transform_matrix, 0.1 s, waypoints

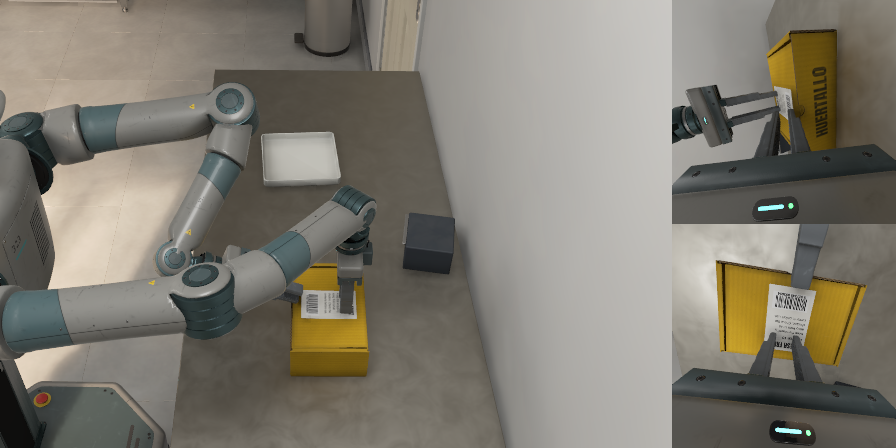R 740 1 100, 0 0 -100, -1 100 0, 30. L 635 8 112, 93 0 -36, -36 0 -93, 15. Base. Camera 657 -1040 1316, 4 72 -69, 100 -1 4
right matrix: -1.000 -0.008 -0.001 0.740 -0.008 1.000 -0.001 0.001 0.001 -0.001 -1.000 0.100; gripper: 0.030
left matrix: 0.004 -0.359 0.934 0.635 -1.000 -0.003 0.004 0.008 0.001 -0.934 -0.359 0.112; gripper: 0.015
base: 0.000 0.000 0.000

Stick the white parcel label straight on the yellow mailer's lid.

right matrix: -1.000 -0.002 -0.001 0.707 -0.002 1.000 -0.003 0.001 0.001 -0.003 -1.000 0.092
left matrix: 0.005 -0.686 0.728 0.615 -1.000 -0.006 0.001 0.136 0.003 -0.728 -0.686 0.161
